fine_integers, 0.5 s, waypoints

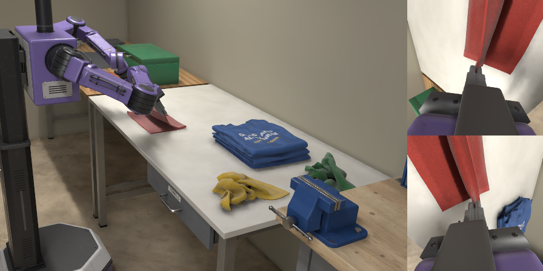R 495 -120 889, 54 -1 -84, 84 -1 54, 4. L 500 152 892, 54 0 -84, -84 1 -54, 3. Base. Camera -305 -1850 1546, 47 80 -37, 87 -49 5
49534,-11982,88878,19074,18745,5496,380,49964,15158,89157,-18813,19077,-5618,311,0,0,0

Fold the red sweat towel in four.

45864,-11991,84864,17314,17006,7557,0,46269,15123,85067,-17122,17321,-7770,240,2,0,2
